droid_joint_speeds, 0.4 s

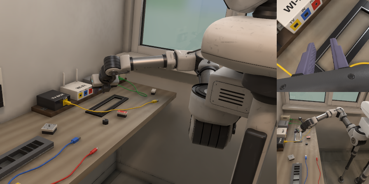R joints 72 107 -92 113 -119 71 82, 810 -197 94, 59 -37 -72, -53 -85 0, 28. Torso joints 512. Base. Camera 78 659 519, 49 -80 -35, -83 -55 8

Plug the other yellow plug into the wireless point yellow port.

[0.04, 0.03, -0.06, -0.04, -0.02, 0.38, 0.49, 0.71, 0.000, 0.000, 0.000, 0.000]
